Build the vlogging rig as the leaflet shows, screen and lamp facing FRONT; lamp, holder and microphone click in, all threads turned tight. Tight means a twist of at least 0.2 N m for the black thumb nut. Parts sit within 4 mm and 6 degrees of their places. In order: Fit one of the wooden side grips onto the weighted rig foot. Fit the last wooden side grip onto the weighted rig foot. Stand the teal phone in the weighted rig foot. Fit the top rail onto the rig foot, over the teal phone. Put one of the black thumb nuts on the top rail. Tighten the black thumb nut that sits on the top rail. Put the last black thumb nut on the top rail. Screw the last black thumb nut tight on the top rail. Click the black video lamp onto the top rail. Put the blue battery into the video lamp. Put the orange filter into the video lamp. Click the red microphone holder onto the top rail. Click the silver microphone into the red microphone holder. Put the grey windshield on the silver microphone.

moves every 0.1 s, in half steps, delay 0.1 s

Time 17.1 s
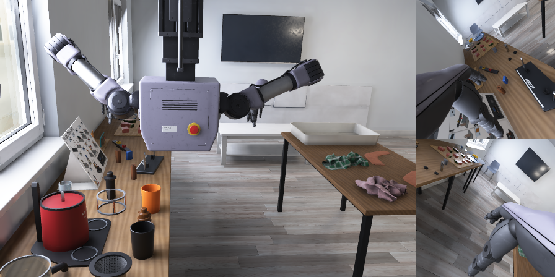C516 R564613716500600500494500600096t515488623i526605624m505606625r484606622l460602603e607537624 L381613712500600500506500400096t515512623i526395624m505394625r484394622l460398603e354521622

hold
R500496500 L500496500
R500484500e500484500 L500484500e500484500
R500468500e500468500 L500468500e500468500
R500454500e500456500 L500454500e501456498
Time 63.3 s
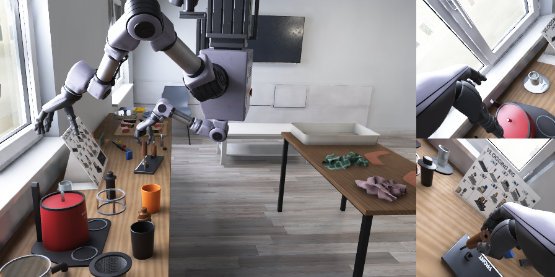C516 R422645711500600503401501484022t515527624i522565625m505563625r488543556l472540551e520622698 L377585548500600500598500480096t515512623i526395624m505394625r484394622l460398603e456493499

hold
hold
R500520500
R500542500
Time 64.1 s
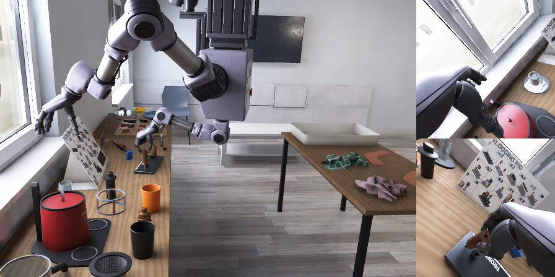C516 R422657711500600503401501484022t515527624i522565625m505563625r488543556l472540551e521624693 L377585548500600500598500480096t515512623i526395624m505394625r484394622l460398603e456493499

R500544500
R500532500
R500516500
R500506500501500498500
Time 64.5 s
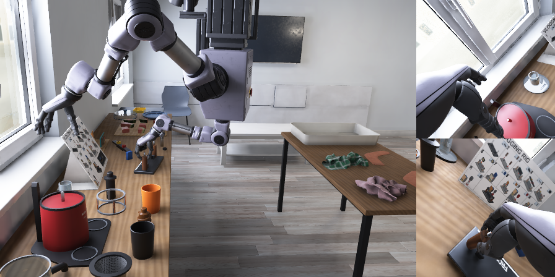C516 R422665711500600503401501484022t515527624i522565625m505563625r488543556l472540551e522625690 L377585548500600500598500480096t515512623i526395624m505394625r484394622l460398603e456493499

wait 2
Rt502517495i499492498m500492497
R500498500t501506499i500497499m500497499
Rt500499500i500501500m500501500
R499496502
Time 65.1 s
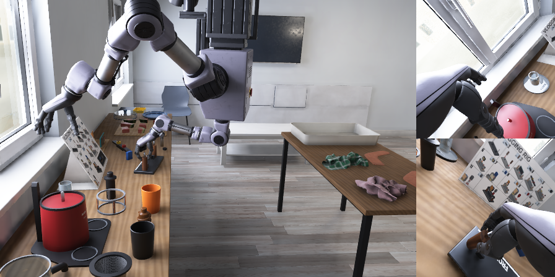C516 R422665711501600504401502484023t515526624i522565625m505563625r488543556l472540551e521625690 L377585548500600500598500480096t515512623i526395624m505394625r484394622l460398603e456493499

R499478502i500501500m500501500
R500456500t500500499i500501500m500501500
R500440500t500498500i500503500m500503500
R497436505t500493500i501507500m500509500r500499503l500499502
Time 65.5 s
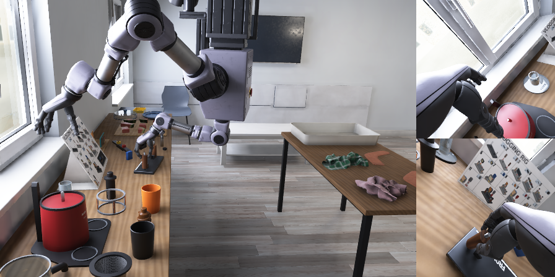C516 R422661711501600504401502484026t515524624i522567625m505565626r488543556l472540551e521624691 L377585548500600500598500480096t515512623i526395624m505394625r484394622l460398603e456493499

R486448531498506499500t500491500i501510500m500511499r500499505l501498505
R477466558498514499500t500494500i501507500r500499505l501497505
R471482577497518501500m500505500r500499506l500498506
R469494581499518502500r500499505
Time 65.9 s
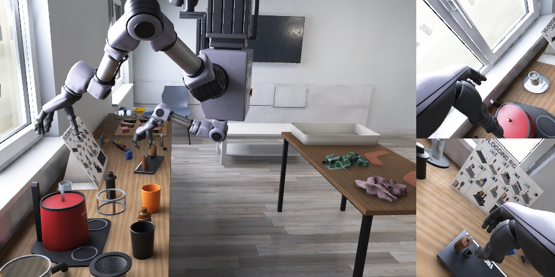C516 R420650717501600503401502489044t515517624i523576625m505575625r488541560l473538555e518621699 L377585548500600500598500480096t515512623i526395624m505394625r484394622l460398603e456493499

R475500566499514502500r500499504l500500503
R480500546500510500500
R491502522500506500500
hold
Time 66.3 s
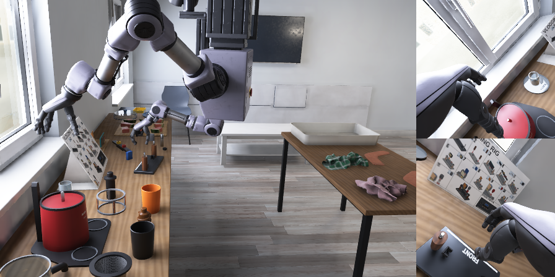C516 R414649731501600502400501499045t515516624i523577625m505577625r489540565l473537559e513617707 L377585548500600500598500480096t515512623i526395624m505394625r484394622l460398603e456493499

R502500501
hold
R500500500 B500499500
B502495502
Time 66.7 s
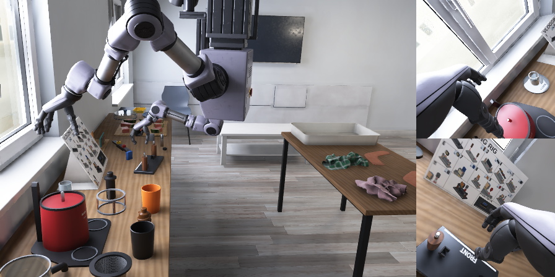C516 R414650732501600502400501500045t515516624i523577625m505577625r489540566l473537559e513617707 L377585548500600500598500480096t515512623i526395624m505394625r484394622l460398603e456493499

B505488505
B510479508
B514470511
B517462514
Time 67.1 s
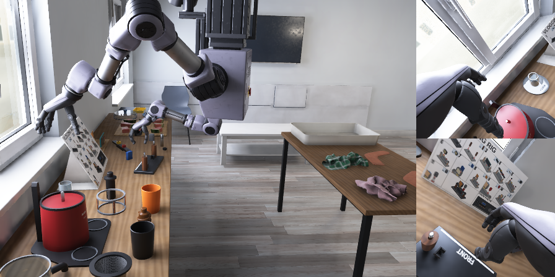C516 R412650735501600502400501499045t515516624i523577625m505577625r489540566l473537559e511617712 L377585551500600500598500481096t515512623i526395624m505394625r484394622l460398603e457493503

B520455517
B523449519
B526444521
B528440523
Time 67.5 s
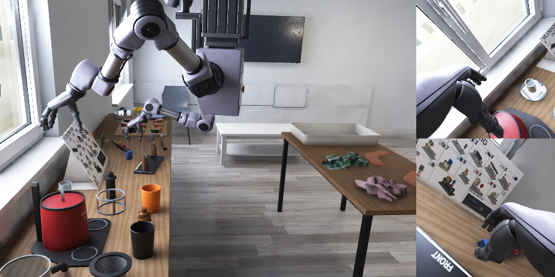C516 R401650749501600502400501494045t515516624i523577625m505577625r489540566l473537559e501617730 L375585564500600500599500486096t515512623i526395624m505394625r484394622l460398603e457493519

B529437524
B530435525
B530434525
B530435525
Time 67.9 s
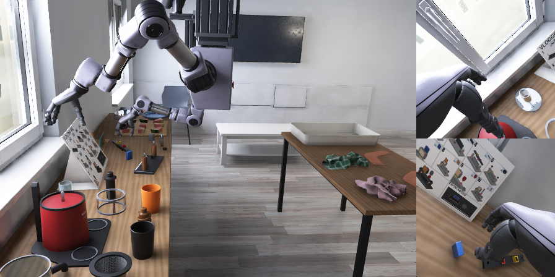C516 R385650768501600502401501487045t515516624i523577625m505577625r489540566l473537559e486617756 L372585581500600500600500493096t515512623i526395624m505394625r484394622l460398603e456493543

B529437524
B528440523
B526444522
B523451519
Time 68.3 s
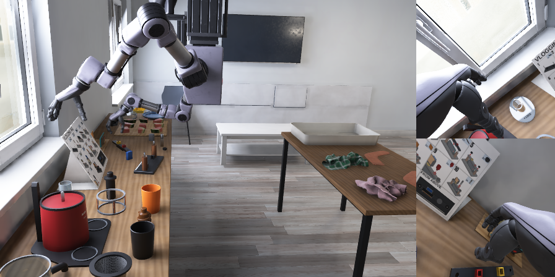C516 R366650787501600502402501480045t515516624i523577625m505577625r489540566l473537559e468617782 L367585599500600500600500500096t515512623i526395624m505394625r484394622l460398603e454493567

B520457517
B517464514
B513472511
B509480507
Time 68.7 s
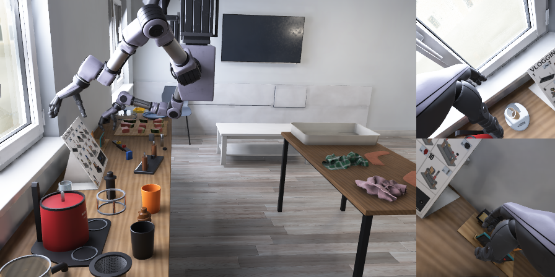C516 R351650800501600502403501475045t515516624i523577625m505577625r489540566l473537559e452617802 L362585613500600500600500505096t515512623i526395624m505394625r484394622l460398603e451493586

B504489504
hold
hold
hold
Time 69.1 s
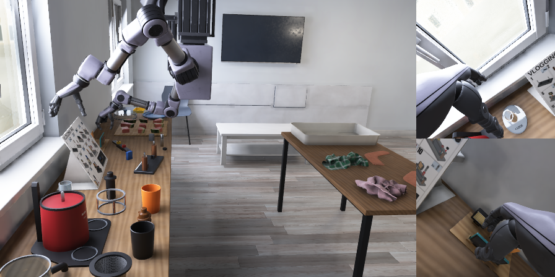C516 R349650802501600502403501474045t515516624i523577625m505577625r489540566l473537559e451617804 L361585615500600500600500506096t515512623i526395624m505394625r484394622l460398603e450493589

hold
hold
R487500518500504500500t500501500i500499500m500499500
R473500538499510501500t500505500i500496500m500495500
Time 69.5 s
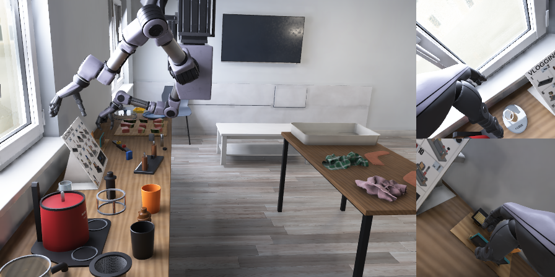C516 R348650803501600502403501475045t515516624i523577625m505577625r489540566l473537559e450616804 L361585615500600500600500506096t515512623i526395624m505394625r484394622l460398603e450493588

R459498560499514501500t500508500i499493500m500492500
R452500570497518500500t500506500i500496500m500495500
R452510567499518501500i500496500m500495500
R463524555499514501500t500503500i500496500m500496500
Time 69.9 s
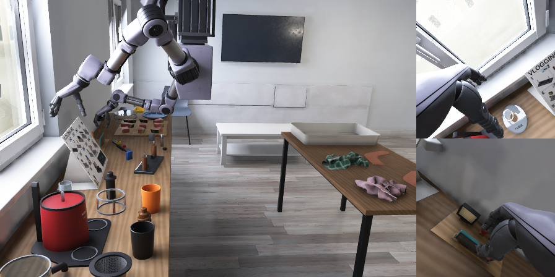C516 R338650817500600500401500486032t515523624i523571625m505570625r489540566l473537559e441612807 L361585615500600500600500506096t515512623i526395624m505394625r484394622l460398603e450493588

R480536531500508500500
R492536512t500503500
R499524499t501511498i500495499m500494498r500500499l500500499
R501510499t500499500i500500501m500501500r500500501l500500501
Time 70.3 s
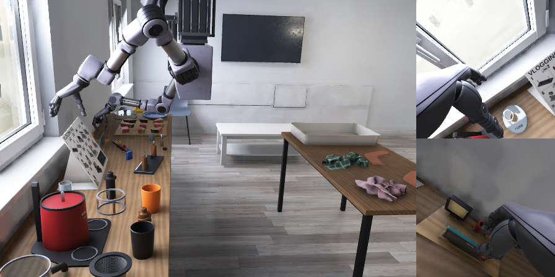C516 R336657820500600500401500490023t515528624i522567625m505566625r489540565l473537559e438611805 L361585615500600500600500506096t515512623i526395624m505394625r484394622l460398603e450493588

Rt500503500i500499500m500498500l500500501
Rt499496501i500502501m500503501r500500501l500500501
R500500500
Ri500501500
hold
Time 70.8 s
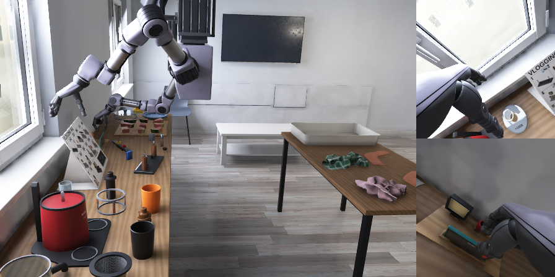C516 R336657820500600500401500490025t515527624i522567625m505567625r489540566l473537560e438611805 L361585615500600500600500506096t515512623i526395624m505394625r484394622l460398603e450493588

R500500497
hold
hold
hold
R506514500
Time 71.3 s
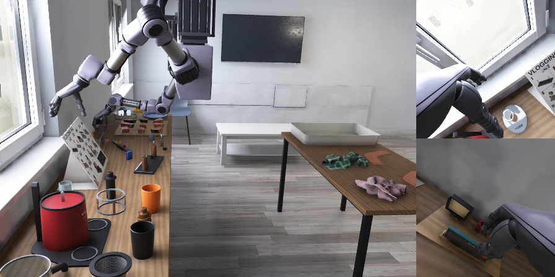C516 R336657820500600500401500490025t515527624i522567625m505567625r489540566l473537560e438612805 L361585615500600500600500506096t515512623i526395624m505394625r484394622l460398603e450493588

R510528498
R508538497500498500500
R503540497
R500536497
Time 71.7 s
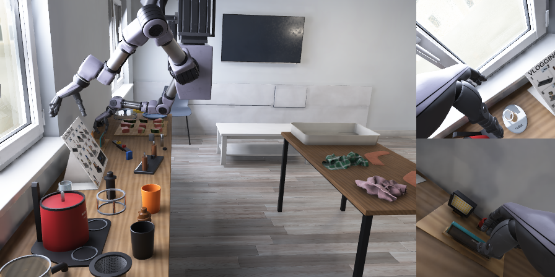C516 R337663820500600500401500489025t515527624i522567625m505567625r489540566l473537560e439613803 L361585615500600500600500506096t515512623i526395624m505394625r484394622l460398603e450493588

R501530499
hold
R500504500
hold
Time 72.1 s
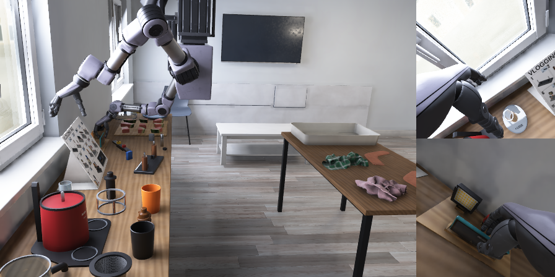C516 R337668820500600500401500489025t515527624i522567625m505567625r489540566l473537560e439613802 L361585615500600500600500506096t515512623i526395624m505394625r484394622l460398603e450493589

hold
Rt500503500i500497500m500496500
Rt500505500i500495500m500495500
Rm500495500
Rt500504500i500495500m500495500
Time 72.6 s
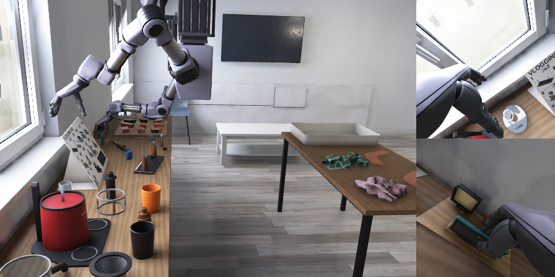C516 R337668820500600500401500489018t515530624i522564625m505563625r489540566l473537560e439613802 L361585615500600500600500506096t515512623i526395624m505394625r484394622l460398603e450493588

Rt500504500i500495500m500495500
Ri500495500m500495500
Rt500504500i500495500m500495500
Rt500504500i500495500m500495500
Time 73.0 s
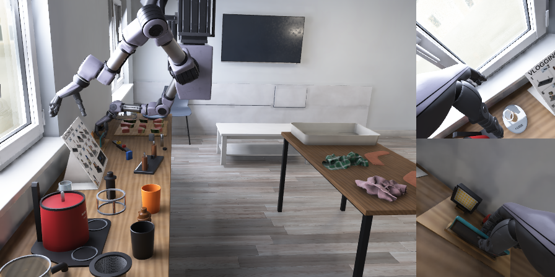C516 R337668820500600500401500489007t515535624i521557625m505557626r489540566l473537560e439613802 L361585615500600500600500506096t515512623i526395624m505394625r484394622l460398603e450493588

Rt500502500i500495500m500497500
Rt501504499i500497499m500497499
Rt502516495i499493497m500493496r500500498l500500498
Rt503526489i499489495m500488493r500500497
R500488500t503528487i499487494m500487492l500500497
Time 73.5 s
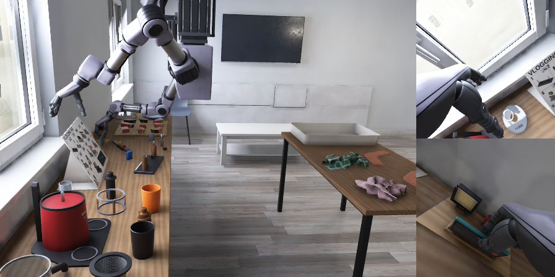C516 R337668820500600500401500489004t515536624i521555625m505555626r489540565l473538559e439613802 L361585615500600500600500506096t515512623i526395624m505394625r484394622l460398603e450493588

R500466500t504528487i499486494m500486492r500500497
R507448504500492500500t504527488r500500497l500500498
R522442509500478500500l500500498
R539448511500460500500i499485494m500486493r500500497l500500498
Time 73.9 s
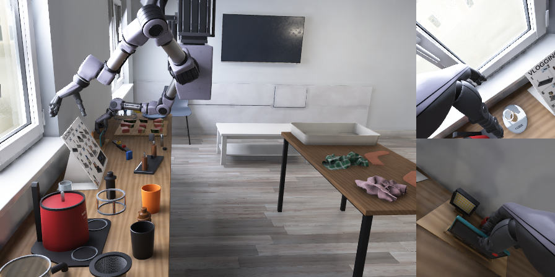C516 R338662820500600500401500487002t515537624i521555625m505555625r489540562l473537557e440613805 L361585615500600500600500506096t515512623i526395624m505394625r484394622l460398603e450493588

R553462513500446500500
R560474515499438499500r500501497l500501498
R562478516497436500500
R560476517497434500500
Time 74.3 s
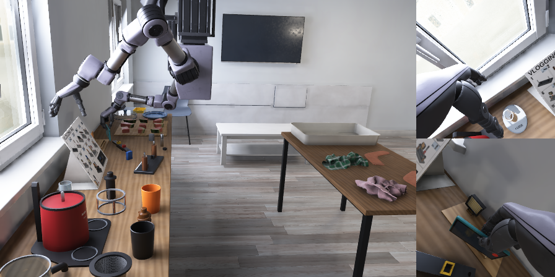C516 R348654822500600501411500454002t515537624i521555626m505555625r489540559l473538554e447606819 L361585615500600500600500506096t515512623i526395624m505394625r484394622l460398603e450493588

R563476517499434499500r500501498l500501498
R562474516499434499500
R563476517499434499500
R563476517499434499500
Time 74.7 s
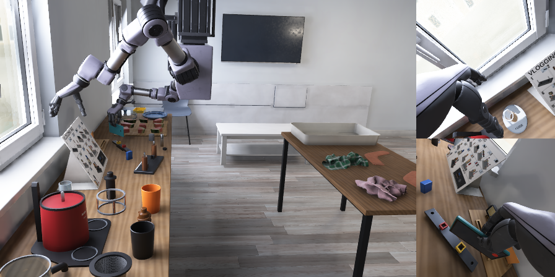C516 R361649825500600500442500418002t515537624i521555626m505555625r488542556l473539552e451596830 L361585615500600500600500506096t515512623i526395624m505394625r484394622l460398603e450493588

R562476516499436499500r500501500l500501499
R562476516499436499500
R559478516499438499500
R550480514499446499500
